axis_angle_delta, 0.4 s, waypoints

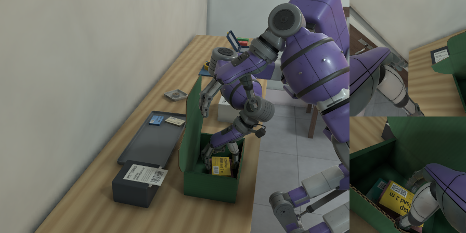R 464 78 47, 0 1 -100, 98 -18 -1, 66, tips 15 6 125, 24 87 125, 7 87 125, -10 41 60. L 502 279 352, 0 0 -100, -100 0 0, 96, tips 15 12 123, 21 -106 124, 4 -106 125, -13 -107 122. Base. Camera 689 1015 720, -7 -88 -46, -100 9 -1

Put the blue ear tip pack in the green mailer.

right position: -0.4 -0.3 6.3; rotation: -0.70 0.43 0.57 0.2; gripper: 6.7; thumb: 0.0 -0.1 0.0; index: 0.0 0.0 0.0; middle: 0.0 0.1 0.0; ring: 0.0 -0.1 0.5
left position: -0.1 0.0 0.0
base: 0.0 0.0 0.0
